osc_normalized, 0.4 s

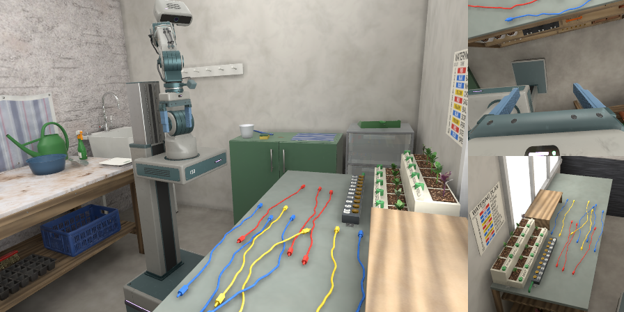R 264 -232 331, 0 0 -100, 0 -100 0, 110. Base. Camera 1013 -1047 472, -52 82 -23, 85 52 -6

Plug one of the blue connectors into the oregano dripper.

[0.000, 0.000, 0.000, 0.000, 0.000, 0.000, -1.00, 0.063, 0.000, 0.010]
